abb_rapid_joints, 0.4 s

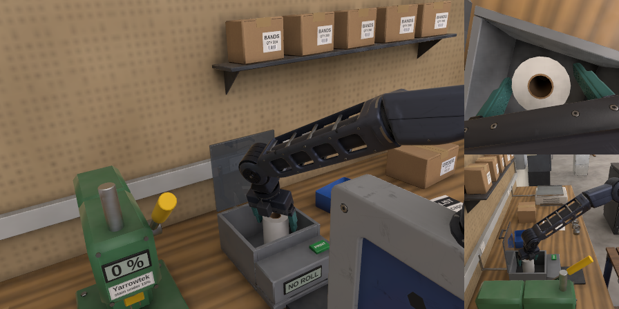R joints -95 50 13 69 -34 61 89, 20 837 968, 30 17 -94, 50 -87 0, 94. Camera -429 153 1508, 40 84 -37, 88 -46 -8
MoveAbsJ [-94.7,49.6,13.3,69.0,-34.0,60.7,89.4], vmax, fine, tool0;
g_MoveTo 94.0;

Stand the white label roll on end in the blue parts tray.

MoveAbsJ [-94.7,49.1,13.4,69.0,-33.9,61.2,89.2], vmax, fine, tool0;
g_MoveTo 60.8;
